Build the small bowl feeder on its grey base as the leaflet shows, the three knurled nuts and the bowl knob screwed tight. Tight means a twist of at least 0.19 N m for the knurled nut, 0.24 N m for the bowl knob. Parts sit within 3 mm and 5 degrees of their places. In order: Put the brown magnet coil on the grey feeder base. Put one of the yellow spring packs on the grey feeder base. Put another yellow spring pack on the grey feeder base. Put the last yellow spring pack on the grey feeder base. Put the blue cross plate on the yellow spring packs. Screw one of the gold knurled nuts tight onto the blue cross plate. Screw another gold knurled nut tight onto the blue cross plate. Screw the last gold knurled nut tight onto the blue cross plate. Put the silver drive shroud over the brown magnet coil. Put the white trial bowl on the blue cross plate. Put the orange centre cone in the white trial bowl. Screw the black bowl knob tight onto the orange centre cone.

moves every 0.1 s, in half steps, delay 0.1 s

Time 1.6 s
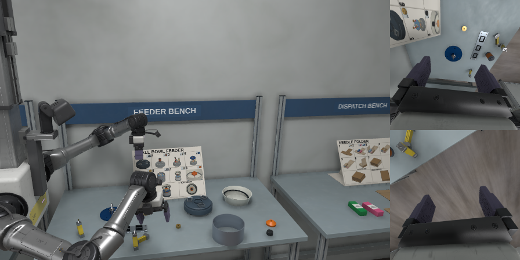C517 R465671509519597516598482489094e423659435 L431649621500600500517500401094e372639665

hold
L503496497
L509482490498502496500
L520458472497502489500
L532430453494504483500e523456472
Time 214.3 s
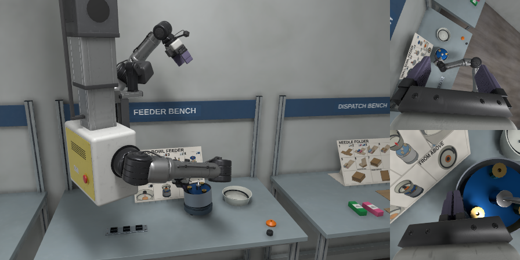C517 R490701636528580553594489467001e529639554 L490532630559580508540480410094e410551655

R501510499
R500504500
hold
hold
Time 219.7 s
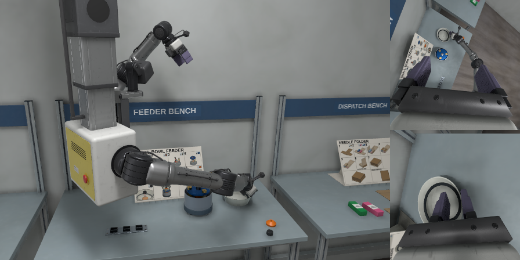C517 R582710639533570563563533430026e532647542 L490532630559580508540480410094e410551655

R500536500
R499532499
R500520500500500500474
R501512501
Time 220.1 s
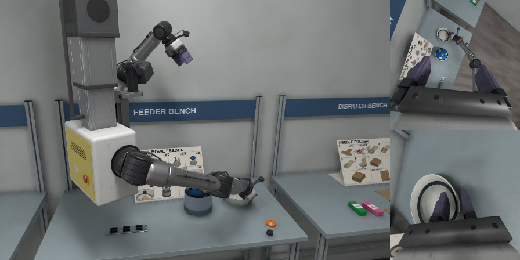C517 R582717639533570563563534430026e529651545 L490532630559580508540480410094e410551655

hold
hold
R501500499
hold
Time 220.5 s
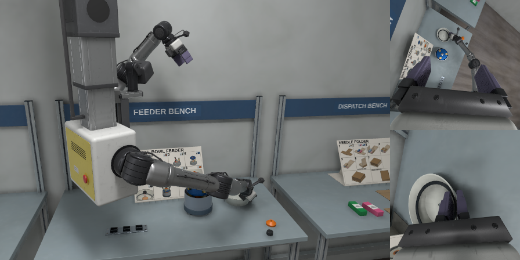C517 R582718639533570563563534430007e528652546 L490532630559580508540480410094e410551655

hold
hold
hold
R500490500
R496478499
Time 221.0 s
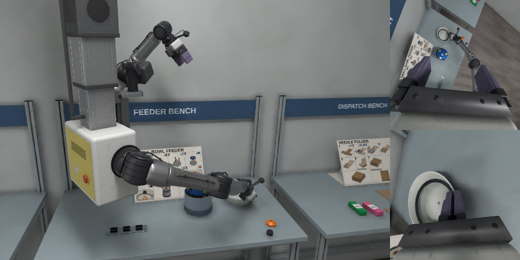C517 R582718639533570563563533430003e528652546 L490532630559580508540480410094e410551655

R487458496500498500500
R476440491501496501500e536452455
R463428484501494501500
R454430482501492501500
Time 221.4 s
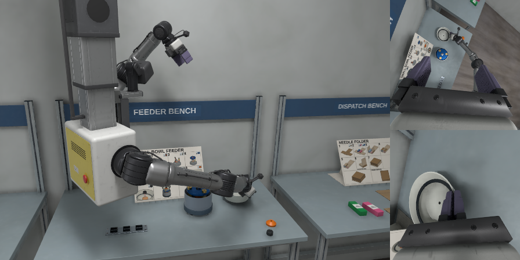C517 R579710638533570563564533430003e533646540 L490532630559580508540480410094e410551655

R460446485
R473464491501496501500
R487480496
hold
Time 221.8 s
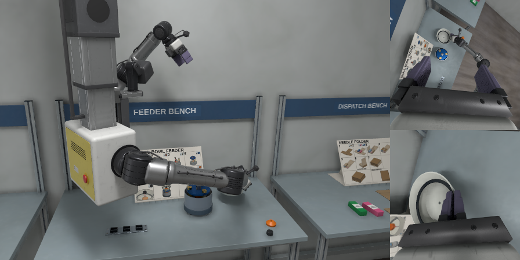C517 R571698635530570565566533433003e539639530 L490532630559580508540480410094e410551655

hold
hold
hold
R491488498
R481474494501498501500
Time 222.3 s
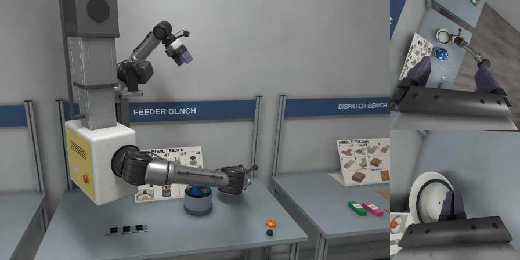C517 R571697635530570565567533433003e539638530 L490532630559580508540480410094e410550655

R468454487501494501500
R454438482501492501500
R440422477501492501500
R430414473500490503500
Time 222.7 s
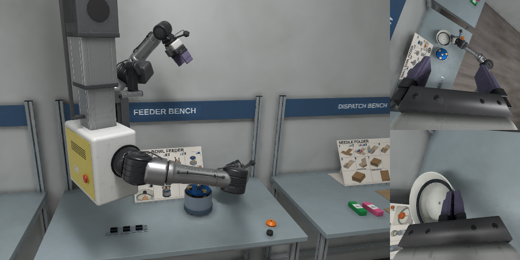C517 R564688632528570566569534436003e541634524 L490532630559580508540480410094e410550655

R422416469500488503500
R417428467501488501500
R411452467501486501500
R411474467500486503500
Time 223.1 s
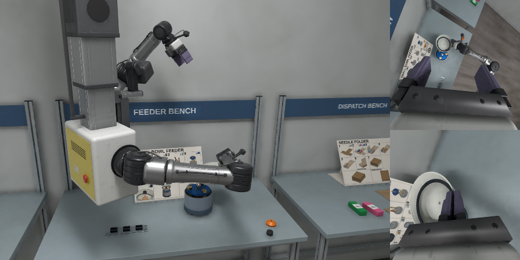C517 R548671626522570568574534442003e543626514 L490532630559580508540480410094e410551655

R420490469500488503500
R434502474501490501500
R455510483
R474508490501496501500
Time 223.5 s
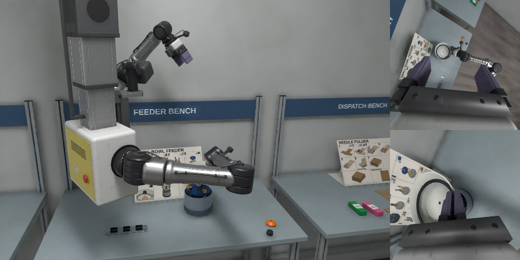C517 R531668619515570570578535448003e544626508 L490532630559580508540480410094e410551655

R490504496
hold
R499500501
hold
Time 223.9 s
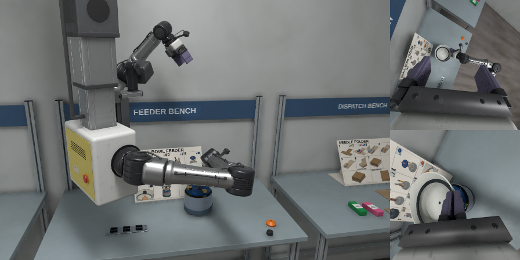C517 R527669618514569571579535450003e544627507 L490532630559580508540480410094e410550655

hold
hold
R500504500
R500508500
R500514500
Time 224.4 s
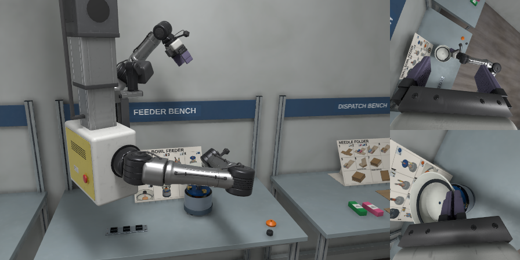C517 R527670618514569571579535450003e544627507 L490532630559580508540480410094e410550655

R501518499501500501500
R501524499
R500530500
R500532500
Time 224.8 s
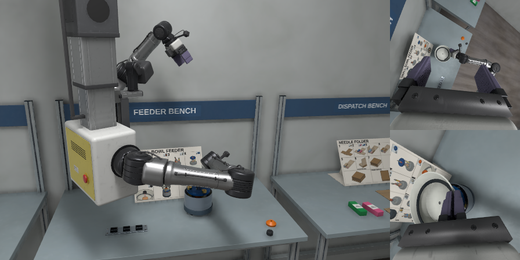C517 R527674618514569571579536450003e543629507 L490532630559580508540480410094e410550655

R500530500
R500522500
R500514500
hold
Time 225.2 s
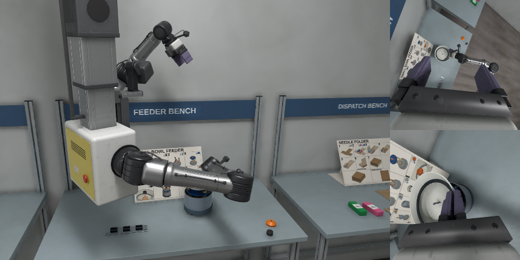C517 R527680618514569571579535450003e543633508 L490532630559580508540480410094e410550655

hold
hold
R500500500500500500517
hold
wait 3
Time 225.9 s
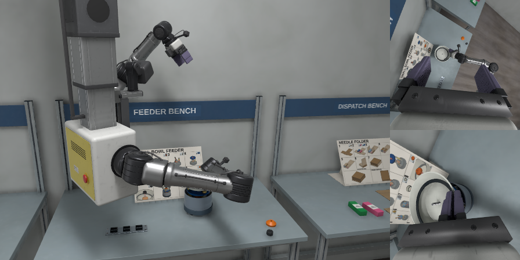C517 R527681618514569571579536450006e543634508 L490532630559580508540480410094e410550655

hold
hold
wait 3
R500492500
R501482499
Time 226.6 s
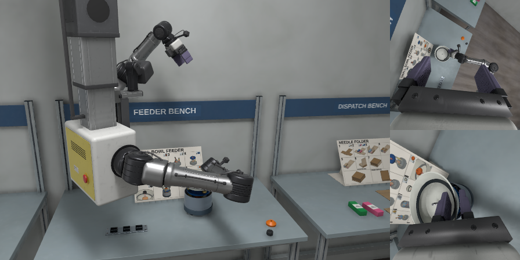C517 R527681618514569571579536450020e543634508 L490532630559580508540480410094e410551655

R513474495497502500500
R527474492494506500540
R548482487493510499540
R566496482491512498540
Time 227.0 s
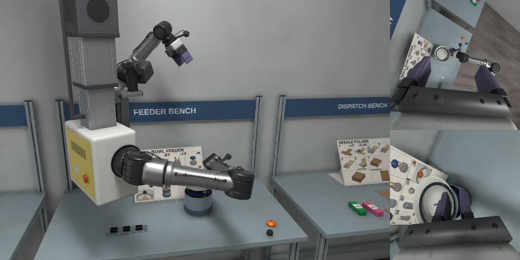C517 R531676616516571569578534447020e543630507 L490532630559580508540480410094e410550655

R583518475487514496540e502482486
R594538472484518496540e501490493
R597552472484518496536
R594560472487518496500
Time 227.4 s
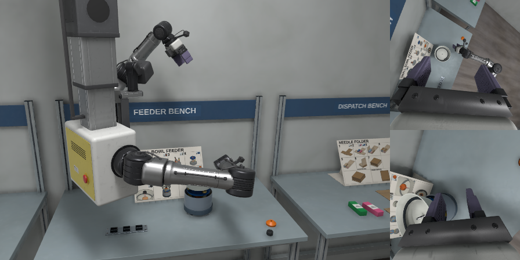C517 R550681611525577559571527435050e544627505 L490532630559580508540480410094e410551655

R591564472487518496500
R591564472486518495500
R591564472487518493500
R591564472487518493500
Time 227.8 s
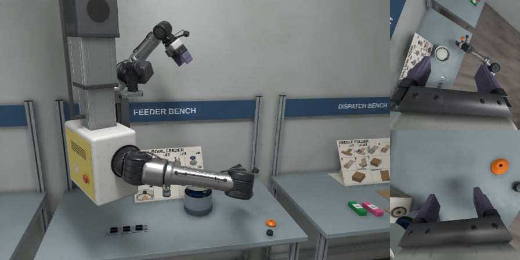C517 R570695605534581547563517424072e543630506 L490532630559580508540480410094e410551655

R591564472488518495500
R590562474488518495500
R584560474487518493500
R578554477488516495500
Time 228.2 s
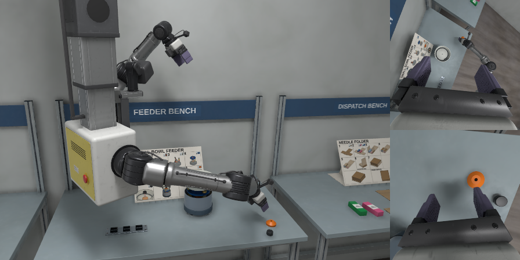C517 R590708599543584534552508415072e542636513 L490532630559580508540480410094e410551655

R566546482491514495500
R552536485494510495500
R531524490496506496500
R518514495497504497500
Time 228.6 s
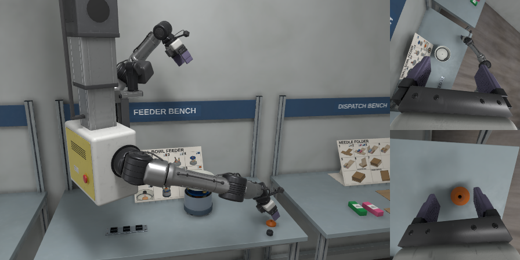C517 R603717595548584525545501410072e539642522 L490532630559580508540480410094e410551655

hold
hold
hold
R500500500
R500502500
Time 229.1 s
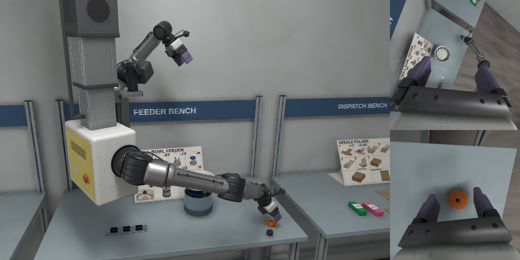C517 R604719595549584524544500410072e539644524 L490532630559580508540480410094e410551655

R501508499
R501518499
R501530501
R500538503
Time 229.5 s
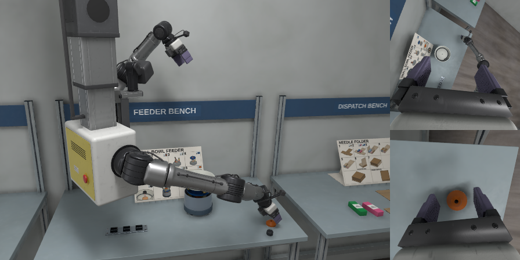C517 R605721594549584524544500410072e538645525 L490532630559580508540480410094e410551655

R500534500
R500522500
R501510499
hold
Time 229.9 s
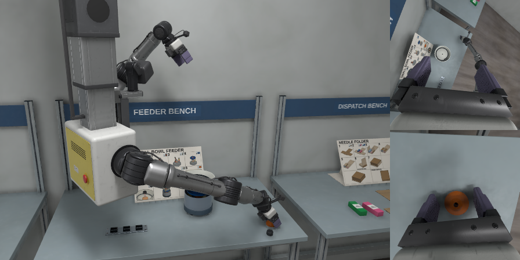C517 R605727594549584524544500410072e536650529 L490532630559580508540480410094e410551655

hold
R500500500500500500460
R500500500500500500460
R500500500500500500460
hold
R500500500500500500460
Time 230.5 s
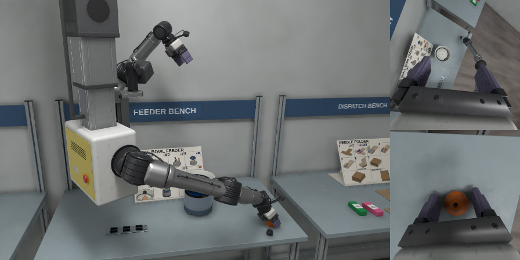C517 R605728594549584524544500410062e536650529 L490532630559580508540480410094e410551655

R500500500500500500460
R500500500500500500490
R500500500500500500490
R500500500500500500490
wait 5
R500492500
R499482501
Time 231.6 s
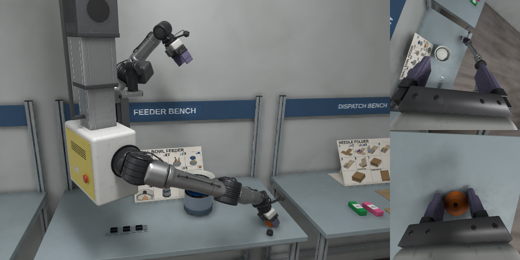C517 R605728594549584524544500410050e536650529 L490532630559580508540480410094e410551655

R490468505500498500500e515470484
R479456508500496500500
R471448511500492500500
R464450513500490503500
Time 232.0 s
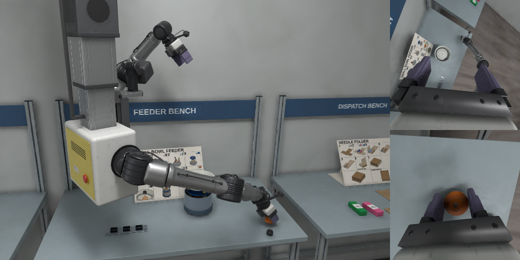C517 R602721595549584524545500411050e538644525 L490532630559580508540480410094e410551655

R467464513500492503500
R475476509500496500500
R487488505500498500500
hold
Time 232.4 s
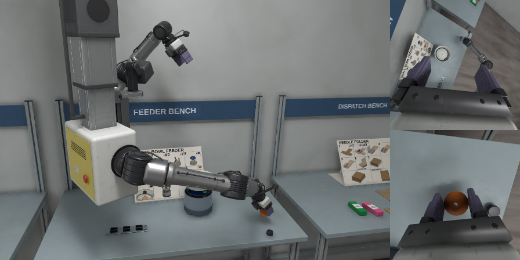C517 R596713598547584527550500413050e541639520 L490532630559580508540480410094e410551655

hold
R490494505500498500500
R478484509500494500500
R461470516500490500500
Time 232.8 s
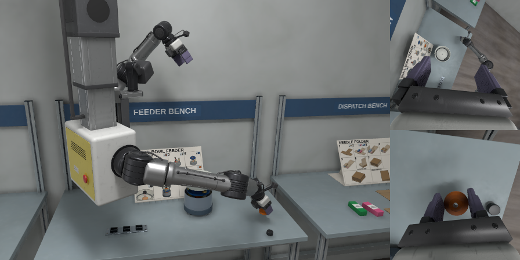C517 R594712598547584528551500414050e541638519 L490532630559580508540480410094e410551655

R446458521500486500500
R430446528500484500500
R419438532500480500500
R415434533500478500500e507460490
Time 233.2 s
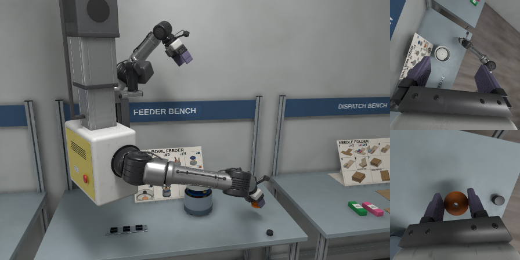C517 R583703603544584532559500419050e542633515 L490532630559580508540480410094e410551655

R412434533499480501500e506458500
R411434535499480501500
R411434535500478500500
R411436535501478501500
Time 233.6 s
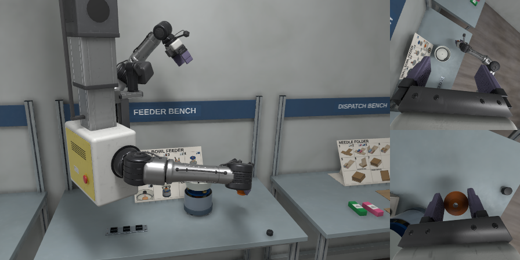C517 R564689610539584538570500429050e544625515 L490532630559580508540480410094e410551655

R411438535500478503500
R407446536499478501500
R402460538500476500500
R398478539500476500500
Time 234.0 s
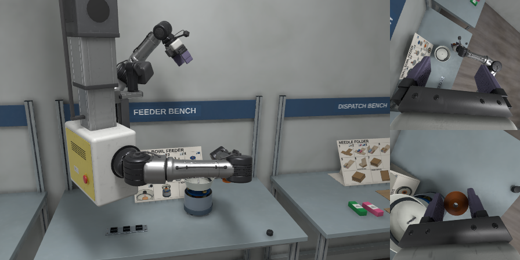C517 R545676617532584544581500441050e544619518 L490532630559580508540480410094e410551655

R397492538500476500500
R402504538500476500500
R412516533500478500500e488506551
R429524527500484500500e488510546
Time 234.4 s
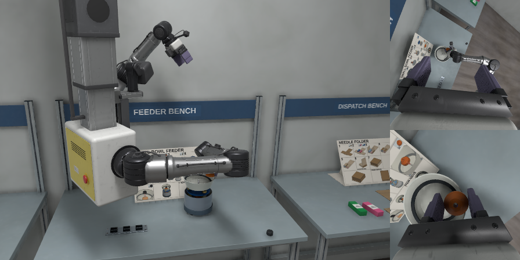C517 R523673625524584549590500457050e542618528 L490532630559580508540480410094e410551655

R446526518501488501500
R465522511501492501500
R480514506500494500500
hold
